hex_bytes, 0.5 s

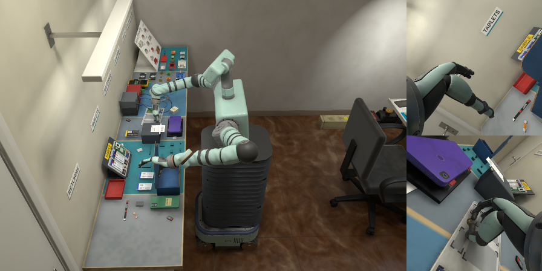R -313 1451 1786, -1 100 -2, -10 -2 -99, 2, tips 14 27 89, 19 46 90, 5 38 53. L -251 1175 1082, -56 82 -6, 82 55 -16, 81, tips 13 10 103, 18 -89 104, 3 -89 105. Base. Camera 1450, 0 66 75, 100 0 0

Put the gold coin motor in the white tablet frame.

7F37FE730800800800FEE80080080080080080080080080080C7F0807800800800000800800800800800800800800800800800800
